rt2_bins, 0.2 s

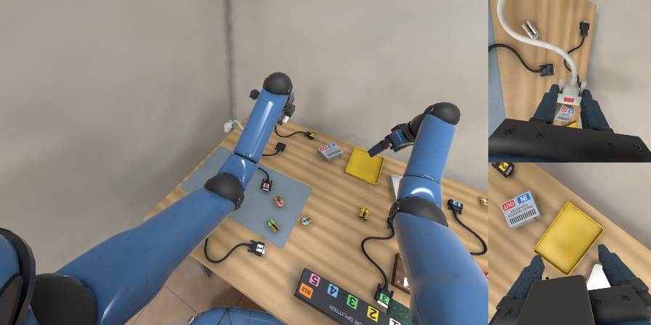R 730 -427 124, 32 13 -94, 39 -92 0, 94. L 769 -35 209, 55 -15 -82, 71 -42 56, 39. Base. Camera 108 11 688, 65 10 -75, 15 -99 0

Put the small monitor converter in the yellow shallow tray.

0 128 128 128 128 128 128 0 126 108 128 128 129 122 254 128 128 135
